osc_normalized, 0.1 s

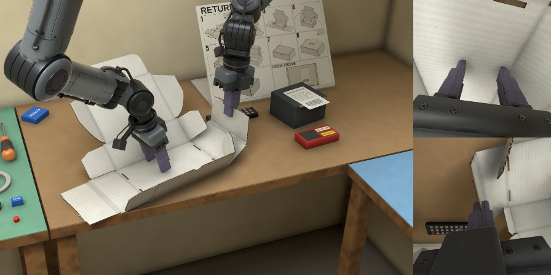R 174 -200 109, 1 9 -100, 7 99 9, 2. L 219 7 18, -1 -28 -96, 100 -6 0, 52. Base. Camera -847 821 917, 63 -58 -53, -67 -74 2

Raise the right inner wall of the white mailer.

[0.003, 0.080, 0.055, -0.018, -0.001, 0.009, 1.00, 0.000, 0.000, 0.000, 0.000, 0.000, 0.000, -0.11, 0.000, 0.000, 0.000]
